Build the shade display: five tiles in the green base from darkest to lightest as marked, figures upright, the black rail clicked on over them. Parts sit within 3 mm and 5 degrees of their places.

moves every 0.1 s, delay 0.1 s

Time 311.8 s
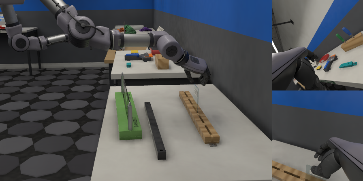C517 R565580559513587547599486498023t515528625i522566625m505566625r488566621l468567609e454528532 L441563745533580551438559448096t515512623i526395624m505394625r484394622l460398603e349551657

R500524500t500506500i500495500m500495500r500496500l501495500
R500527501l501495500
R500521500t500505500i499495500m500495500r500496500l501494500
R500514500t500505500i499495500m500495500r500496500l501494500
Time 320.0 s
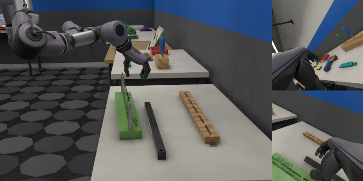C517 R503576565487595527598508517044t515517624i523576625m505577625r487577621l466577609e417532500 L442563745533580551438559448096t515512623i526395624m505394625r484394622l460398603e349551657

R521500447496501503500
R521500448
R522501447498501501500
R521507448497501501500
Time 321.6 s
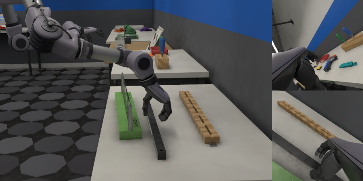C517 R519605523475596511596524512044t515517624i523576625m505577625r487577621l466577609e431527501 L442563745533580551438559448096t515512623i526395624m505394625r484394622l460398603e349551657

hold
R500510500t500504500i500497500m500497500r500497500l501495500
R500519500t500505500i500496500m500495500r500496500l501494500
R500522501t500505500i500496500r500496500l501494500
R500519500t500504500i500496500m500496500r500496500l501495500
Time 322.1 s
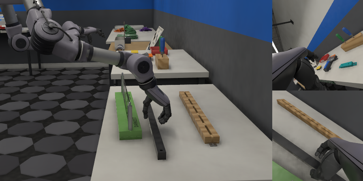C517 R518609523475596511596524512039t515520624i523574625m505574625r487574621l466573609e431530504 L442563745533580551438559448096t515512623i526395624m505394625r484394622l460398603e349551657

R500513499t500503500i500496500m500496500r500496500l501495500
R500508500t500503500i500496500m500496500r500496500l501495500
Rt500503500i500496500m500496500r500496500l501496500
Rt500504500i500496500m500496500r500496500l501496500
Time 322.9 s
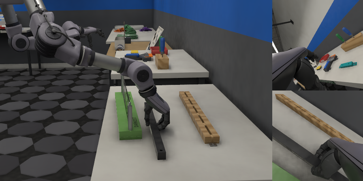C517 R519615523475596511596524512025t515525624i522566625m505565625r488565621l469562609e432532509 L442563745533580551438559448096t515512623i526395624m505394625r484394622l460398603e349551657

Rt503532488i499485495m500494497r500497499
Rt503529489m500493497r500496499
Rt503528489i499484495m500491497l500499500
hold
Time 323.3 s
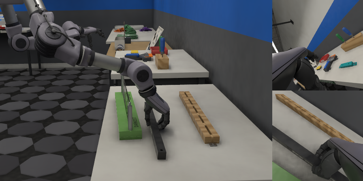C517 R519615523475596511596524512021t515529623i522565625m505565625r488564622l469562609e432532509 L442563745533580551438559448096t515512623i526395624m505394625r484394622l460398603e349551657

R500499500r500495498
R500493500
R500485501
R500471503
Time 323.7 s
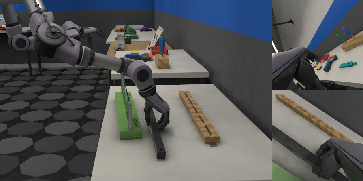C517 R518614524475596511596524512021t515529623i522566625m505565625r488564621l469562609e431532508 L441563745533580551438559448096t515512623i526395624m505394625r484394622l460398603e349551657

R498460508
R493457521500499500500
R489462534500498501500
R487465542500498501500
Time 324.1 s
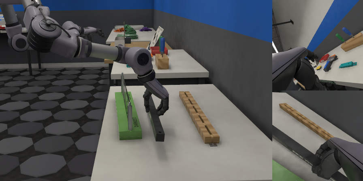C517 R517600527475596511596523512021t515530623i522566625m505565625r488564621l469562609e429526499 L442563745533580551438559448096t515512623i526395624m505394625r484394622l460398603e349551657

R487465544500498500500
R486466543500498500500
R485467543500498501500
R483468542501498501500
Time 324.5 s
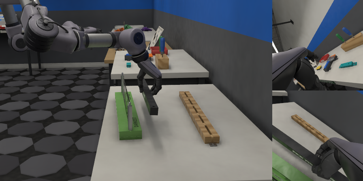C517 R512586545475596509596524515021t515530623i522566625m505565625r488564621l469562609e428526498 L441563745533580551438559448096t515512623i526395624m505394625r484394622l460398603e349551657

R478471539501497500500
R468484526500497500500
R461499511
R466505502500499501500
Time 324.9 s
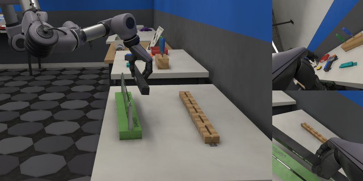C517 R502575560475596509596523518021t515530623i522566625m505565625r488564621l469562609e424532503 L442563745533580551438559448096t515512623i526395624m505394625r484394622l460398603e349551657

R477504499
R490502499
hold
R500500500500499501500t503526490i499483494
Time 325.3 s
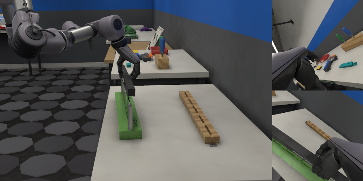C517 R492577560474596508595524519021t515530623i522566625m505565625r488564621l469562609e417531499 L441563745533580551438559448096t515512623i526395624m505394625r484394622l460398603e349551657

hold
hold
R500503499501501499500
R500506499501502498500
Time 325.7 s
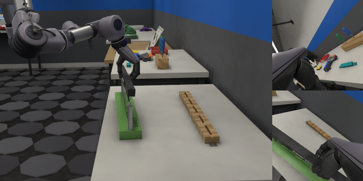C517 R492577560474596508595524519021t515530623i522566625m505565625r488564621l469561609e417531499 L441563745533580551438559448096t515512623i526395624m505394625r484394622l460398603e349551657

R499505499501502498500
hold
hold
hold
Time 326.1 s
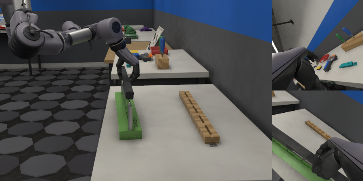C517 R491579560476597510596522518021t515529623i522566625m505565625r488564621l469561609e415532499 L441563745533580551438559448096t515512623i526395624m505394625r484394622l460398603e349551657

hold
R501502500
R501504500
R501504500
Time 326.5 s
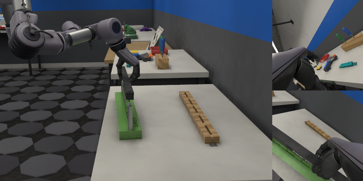C517 R492579560476597510596522518021t515530623i522566625m505565625r488564621l469561609e415532499 L442563745533580551438559448096t515512623i526395624m505394625r484394622l460398603e349551657

R500504500
Rt502526491
R500502500
R500503500
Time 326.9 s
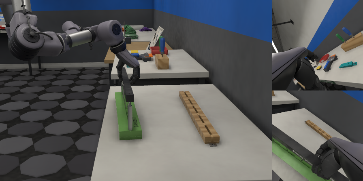C517 R492581560476597510596522518021t515529624i522566625m505565625r488564621l469561609e414533500 L441563745533580551438559448096t515512623i526395624m505394625r484394622l460398603e349551657

R500504499501500500500
R500505500
R500505499
R500506500
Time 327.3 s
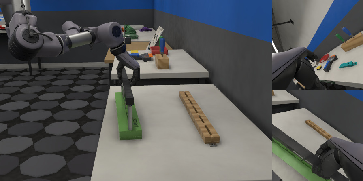C517 R492583560476596511596522518021t515529624i522566625m505565625r488564621l469561609e414533501 L442563745533580551438559448096t515512623i526395624m505394625r484394622l460398603e349551657

R500506500
R500504500
R500500500t502528490r500497499
hold
hold
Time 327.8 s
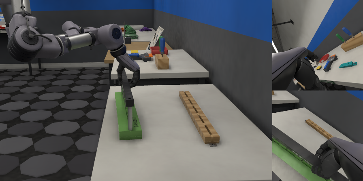C517 R492584560476597511596522518021t515528624i522565625m505564625r488563621l469561609e413534502 L442563745533580551438559448096t515512623i526395624m505394625r484394622l460398603e349551657

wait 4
R500503499
R500506499
R499509499
R499510499
R499510499t503530488i499486496m500494498r500499500
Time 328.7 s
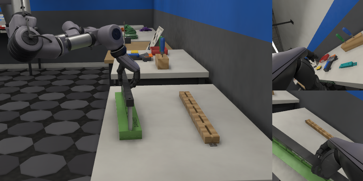C517 R492585560477597511596521518021t515527624i522564624m505563624r488562620l469561609e413535502 L442563745533580551438559448096t515512623i526395624m505394625r484394622l460398603e349551657

hold
R498505499
R498501499
R498498499
R499496499
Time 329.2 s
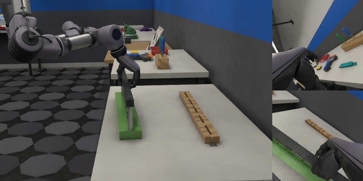C517 R492584560476597511596521518021t515528624i522564625m505564624r488563621l469561609e413535502 L442563745533580551438559448096t515512623i526395624m505394625r484394622l460398603e349551657

Rt503529489i499484494m500492497r500497499
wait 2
R500499499t501515496i499491498m500495498r500498499
R500500499t499500500i500500501m500499500r500501500
Rt500499500i500501500m500501500l500501500
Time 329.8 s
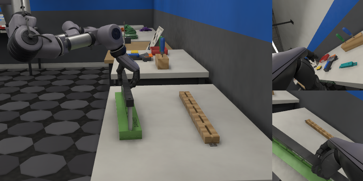C517 R492584560477597511596521518022t515528624i522566625m505565625r488564621l469561609e413534502 L442563745533580551438559448096t515512623i526395624m505394625r484394622l460398603e349551657

Rm500501500r500501500
Rt500500499i500501500m500501500r500501500l500502500
R500499500i500501500m500501500r500502500l500502500
R500496500t500495500i500505500m500505500r500505500l499505500
R500492500t500491500i501509499m500510499r499509500l498510500
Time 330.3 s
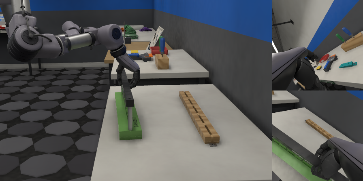C517 R492584560476597511596522518026t515526624i522568626m505567625r488566621l469563609e413534502 L442563745533580551438559448096t515512623i526395624m505394625r484394622l460398603e349551657

R500487500t500489501i501510500m500511500r499511500l497514500
R500482500t500489500i501510500m500511500r499512500l497514500
R501475500500500503500t500490500i501510500m500510500r499511500l498510500
R501469500500500506500t500490500i501510500m500510500r499511500l498508501
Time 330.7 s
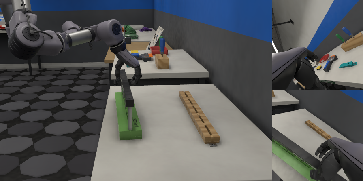C517 R492579560476597511596522518048t515515624i523579626m505579625r486577621l466577609e415531498 L441563745533580551438559448096t515512623i526395624m505394625r484394622l460398603e349551657

R502464500500500507500t500492500m500508500r499508500l498509500
R502462500499500508500m500504500
R501469500499500507500
R501478501500500505500i500501500
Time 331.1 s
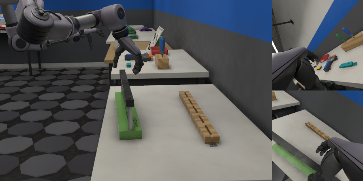C517 R492563560467594510593531517069t515505624i524588626m505589625r485589621l463588609e431512488 L442563745533580551438559448096t515512623i526395624m505394625r484394622l460398603e349551657

R500489500500500503500
hold
hold
hold
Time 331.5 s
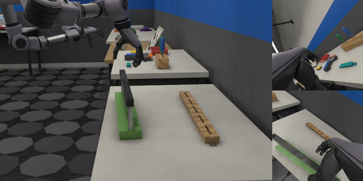C517 R492559560463592510592535517070t515504624i524589626m505589625r485589621l463588609e434507486 L442563745533580551438559448096t515512623i526395624m505394625r484394622l460398603e349551657

hold
R500500500
hold
hold
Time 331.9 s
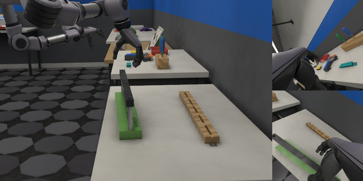C517 R492559560463592510592535517070t515504624i524589626m505589625r485589621l463588609e434507486 L442563745533580551438559448096t515512623i526395624m505394625r484394622l460398603e349551657

hold
hold
hold
hold
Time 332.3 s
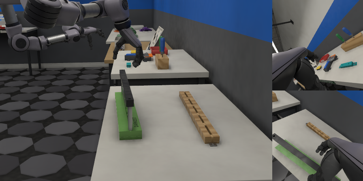C517 R492559560463592510592535517070t515504624i524589626m505589625r485589621l463588609e434507486 L442563745533580551438559448096t515512623i526395624m505394625r484394622l460398603e349551657

done
